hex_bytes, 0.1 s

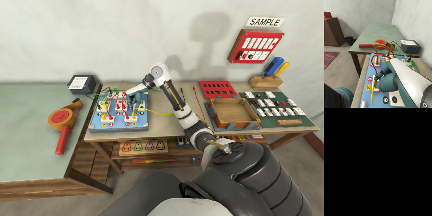R -117 467 373, -10 85 -52, -98 0 19, 0, tips 14 36 126, 18 51 125, 7 45 66, -10 41 59, -22 41 53. Base. Head -38 46. Camera 578, 4 77 64, 100 -5 0

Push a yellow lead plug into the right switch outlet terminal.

7FA80E8098777EC84BFFF800800800800800800800800800800800800800800800800800800800800
